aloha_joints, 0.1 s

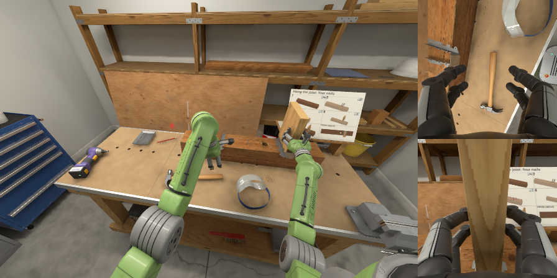R joints 31 1 46 64 53 -29 54, 713 -488 261, 97 -23 4, -23 -97 2, 31, tips 19 -23 145, 18 23 145, -18 24 145, -18 -23 145. L joints -27 10 83 33 47 -129 72, 585 -61 230, 34 -19 -92, -94 -1 -35, 76, tips 18 46 147, 18 -46 147, -18 -46 147, -18 46 147. Torso joints 748. Base. Camera 122 -8 707, 78 -4 -62, -5 -100 0
[-0.464, 0.175, 1.448, 0.574, 0.824, -2.246, 1.255, 0.60, 0.018, 0.046, 0.147, 0.018, -0.046, 0.147, -0.018, -0.046, 0.147, -0.018, 0.046, 0.147, 0.538, 0.013, 0.809, 1.111, 0.924, -0.499, 0.944, 0.24, 0.019, -0.023, 0.145, 0.018, 0.023, 0.145, -0.018, 0.024, 0.145, -0.018, -0.023, 0.145, 0.748, 0.000, 0.000, 0.000]

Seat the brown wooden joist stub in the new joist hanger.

[-0.464, 0.171, 1.452, 0.576, 0.825, -2.247, 1.256, 0.61, 0.019, 0.046, 0.146, 0.018, -0.047, 0.147, -0.018, -0.046, 0.147, -0.018, 0.046, 0.147, 0.545, 0.006, 0.800, 1.125, 0.952, -0.494, 0.933, 0.12, 0.018, 0.003, 0.134, 0.017, -0.013, 0.127, -0.019, -0.012, 0.129, -0.019, 0.011, 0.130, 0.748, 0.000, 0.000, 0.000]
